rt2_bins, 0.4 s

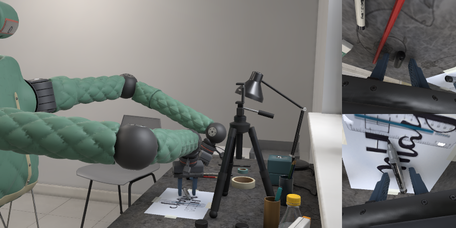R 606 420 16, -8 17 -98, -91 -41 0, 42. L 578 620 19, -44 -16 -88, 35 -94 0, 42. Camera 983 -1078 554, -28 95 -15, 96 28 1

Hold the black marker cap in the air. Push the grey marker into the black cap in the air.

0 128 128 128 128 128 128 250 128 128 128 128 128 128 250
